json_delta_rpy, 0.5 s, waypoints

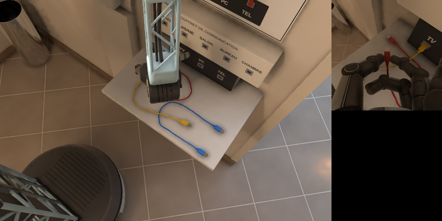R 594 -175 969, 51 54 -67, 71 -71 -3, 11, tips 0 -17 176, 30 126 156, 0 17 176, -30 -25 120. Camera 163 -539 1780, 35 24 -91, 60 -80 2

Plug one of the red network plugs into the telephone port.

{"arm": {"position": {"x": 55.0, "y": -30.0, "z": 2.8}, "rotation": {"roll": -0.1, "pitch": -0.8, "yaw": -35.0}, "grip": 0.00, "thumb": {"thumb_x": 0.0, "thumb_y": 3.3, "thumb_z": -1.1}, "index": {"index_x": 0.0, "index_y": 2.1, "index_z": -2.2}, "middle": {"middle_x": 0.0, "middle_y": -5.9, "middle_z": -2.0}, "ring": {"ring_x": 0.0, "ring_y": -0.2, "ring_z": 0.6}}}
